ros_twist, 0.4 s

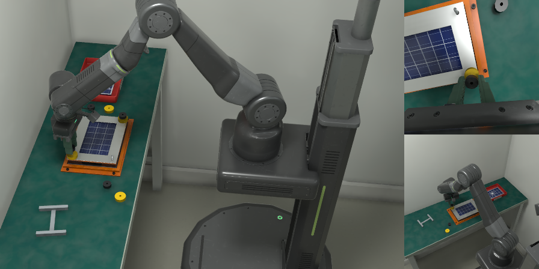R 611 80 70, 0 0 -100, 13 99 0, 24. Base. Camera 167 1401 1376, 3 -74 -68, -100 -8 4

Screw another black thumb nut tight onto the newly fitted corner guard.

twist: {linear: {x: -0.001, y: 0.001, z: -0.018}, angular: {x: 0.00, y: 0.00, z: 0.00}}
gripper: {position: 0.018}
cmd_vel: {linear: {x: 0.000, y: 0.000}, angular: {z: 0.000}}
